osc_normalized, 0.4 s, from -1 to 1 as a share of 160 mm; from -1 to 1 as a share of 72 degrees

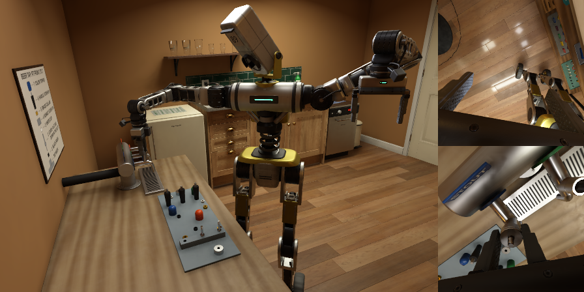R 228 -539 206, 0 0 -100, -96 -29 0, 31. L 330 373 423, 0 0 -100, 0 -100 0, 110. Base. Camera 1220 206 641, -88 -33 -34, -33 94 -5

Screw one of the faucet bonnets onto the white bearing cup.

[-0.001, 0.001, -0.001, -0.002, 0.001, -0.710, 0.99, 0.000, 0.000, 0.000, 0.000, 0.000, 0.000, -1.00, 0.000, 0.000, 0.000]
